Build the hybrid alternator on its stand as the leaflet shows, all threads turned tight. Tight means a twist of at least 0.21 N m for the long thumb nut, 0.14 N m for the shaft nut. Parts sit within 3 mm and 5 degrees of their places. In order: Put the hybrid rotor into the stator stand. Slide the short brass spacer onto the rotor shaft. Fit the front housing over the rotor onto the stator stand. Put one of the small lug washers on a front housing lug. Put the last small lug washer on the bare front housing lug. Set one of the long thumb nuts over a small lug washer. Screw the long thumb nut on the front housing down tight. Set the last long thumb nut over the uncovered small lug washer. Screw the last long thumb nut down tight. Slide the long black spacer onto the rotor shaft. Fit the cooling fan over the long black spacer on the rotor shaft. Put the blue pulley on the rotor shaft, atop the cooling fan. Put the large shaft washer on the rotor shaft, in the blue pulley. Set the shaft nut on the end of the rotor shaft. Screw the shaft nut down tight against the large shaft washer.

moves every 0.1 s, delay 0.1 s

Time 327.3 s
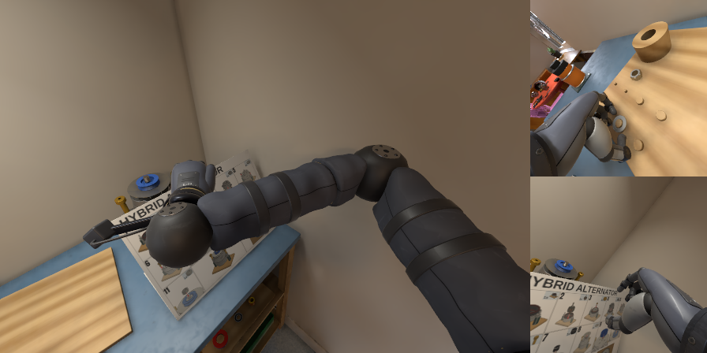C537 R459577334487582556481443580033t515514624i515579626m506544574r490540566l479539559e544553320 L354651251500600500594500533024t517481606i516426608m506457574r490460566l479461560e367560193

Lt500497500i500505500
Li500505500
Li500505500
Lt501497500i501505500
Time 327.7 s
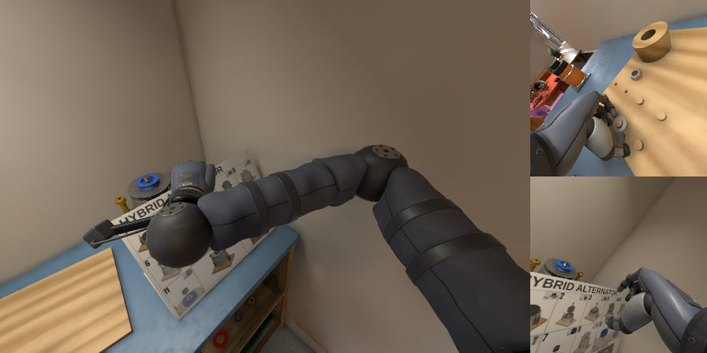C537 R459577334487582556481443580033t515514624i515579626m506544574r490540566l479539559e544553320 L354651251500600500594500533017t517477606i517432608m506457574r490460566l479461560e367560193

Lt501496500i500500499
Lt501496500i500500499
Lt500499500i500502499
Lt500498499i501506499m500500498r500500498l500500498
Lm500500497r500500497
Lt500497499m500500497l501500497
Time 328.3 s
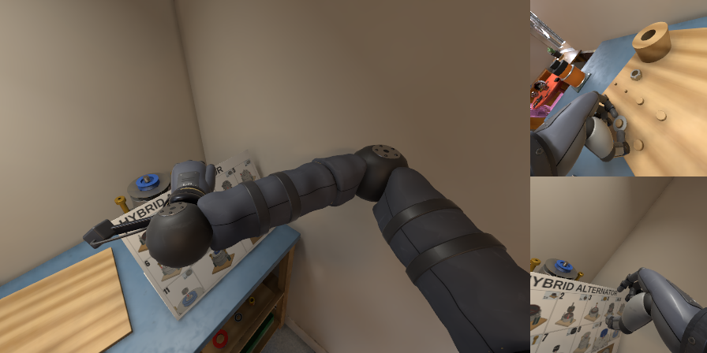C537 R458577334487582556481443580033t515514624i515579626m506544574r490540566l479539559e544553320 L354651251500600500594500533015t517475607i517433608m506457574r490460566l479461559e367560192

Lt500496498i501506498m500500497r500500497
Lm500500497r500500497l501499498
Lm500500497l501500498
Lm500500497r500500497l500500498
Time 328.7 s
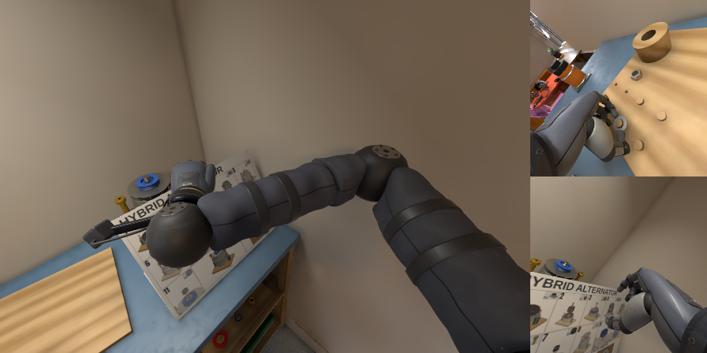C537 R458577334487582556481443580033t515514624i515579626m506544574r490540566l479539559e544553320 L354651251500600500594500533014t517475607i518434608m506457569r490460561l479460556e367560192

L500499500
L500494501m500500497r500499497l500500498
L501488503500501500500
L505485514500505500500m500500497r500499498l500499498
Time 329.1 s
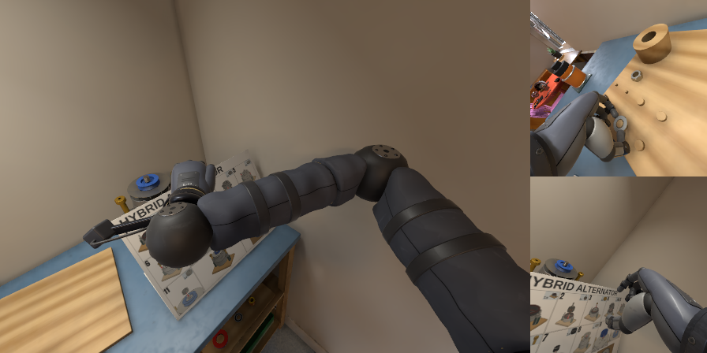C537 R459577334487582556481443580033t515514624i515579626m506544574r490540566l479539559e544553320 L355649251501600500594499533014t517474607i517433608m506457566r490460559l479460554e367560192

L509485527500508500500
L513484538500509500500
L516482543500508500500t499497498m500499499r499499499l500499499
L517481544500507500500
